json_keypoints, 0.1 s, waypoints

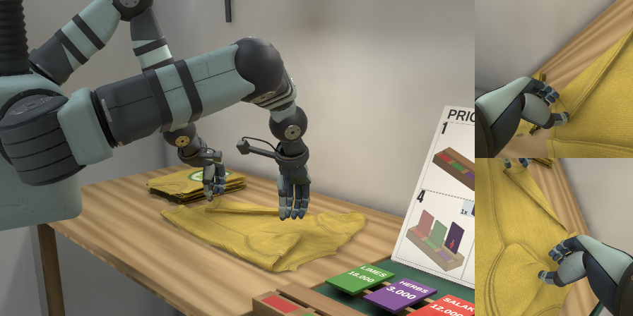R 534 -3 58, -23 -11 -97, 69 68 -25, 32, tips 12 17 104, 17 61 105, 4 62 105, -11 62 102. L 476 236 50, 6 5 -100, -76 -65 -8, 32, tips 13 -17 104, 18 -62 105, 3 -62 105, -11 -63 102. Base. Camera -22 -1080 465, 38 90 -23, 91 -40 -5
{"right": {"points": [561.9, 10.4, 174.3, 516.2, -21.1, 64.8, 552.5, 14.4, 51.9], "thumb": [12.5, 16.5, 104.3], "index": [17.1, 61.4, 104.8], "middle": [3.6, 61.7, 104.9], "ring": [-10.6, 62.0, 102.2]}, "left": {"points": [468.3, 230.7, 169.9, 456.3, 219.3, 48.2, 495.6, 252.9, 52.3], "thumb": [12.9, -17.5, 104.1], "index": [17.7, -61.7, 105.1], "middle": [3.4, -62.1, 105.1], "ring": [-10.9, -62.6, 101.8]}, "base": [0.0, 0.0, 0.000]}

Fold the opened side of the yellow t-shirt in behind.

{"right": {"points": [568.6, 13.6, 175.9, 524.6, -17.4, 65.4, 561.4, 18.3, 53.3], "thumb": [12.4, 16.7, 104.3], "middle": [3.3, 62.6, 105.2], "ring": [-10.4, 61.7, 101.7]}, "left": {"points": [467.6, 230.3, 170.5, 455.6, 219.0, 48.8, 494.8, 252.4, 52.9], "thumb": [12.8, -17.4, 104.0], "index": [17.9, -63.2, 104.9], "middle": [3.9, -62.0, 104.5]}, "base": [-0.1, 0.0, -0.001]}
